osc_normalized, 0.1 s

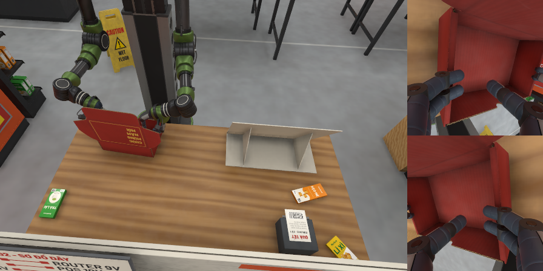R 480 -88 101, 13 47 -87, -14 -86 -49, 22, tips 0 -20 146, 12 19 147, -12 19 147. L 498 107 106, 4 -50 -86, -4 -87 50, 30, tips 0 24 146, 12 -23 147, -12 -23 147. Base. Camera 1161 383 955, -61 -2 -80, -7 100 2

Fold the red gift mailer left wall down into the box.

[0.000, 0.000, 0.000, 0.000, 0.000, 0.000, 0.39, 0.000, 0.000, 0.000, 0.000, 0.000, 0.000, 0.000, -0.007, -0.005, 0.000, -0.001, -0.024, 0.000, 0.000, 0.000, 0.52, 0.000, 0.000, 0.000, 0.000, 0.000, 0.000, 0.000, 0.000, 0.000, 0.000, 0.000, 0.000]
